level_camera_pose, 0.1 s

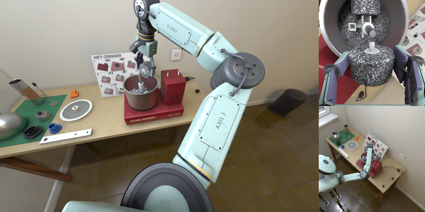R -71 277 520, -12 99 12, -75 -17 64, 79. Base. Head 8 47. Camera 1344, 0 73 68, 100 0 0
R482569380488599512425483564079 B500500500 E500500

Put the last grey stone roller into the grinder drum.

R482570380488599512426483565067 E501500
